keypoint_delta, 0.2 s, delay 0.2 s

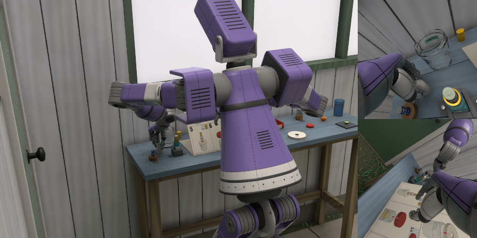R 173 713 1794, -15 90 40, -93 0 -36, 18, tips 15 23 124, 15 70 125, 6 43 74, -10 40 66. L -121 817 1788, 0 100 0, 60 0 -80, 23, tips 16 -28 124, 24 -65 125, 7 -65 125, -11 -43 55. Base. Camera 863, -1 36 93, 100 3 0

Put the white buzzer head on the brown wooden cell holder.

R500500500496501498504500501t500500500i500500500m500500499r500500499 L501504500502499496497499503t500502500i500498500m500498500r500500500 B500500500
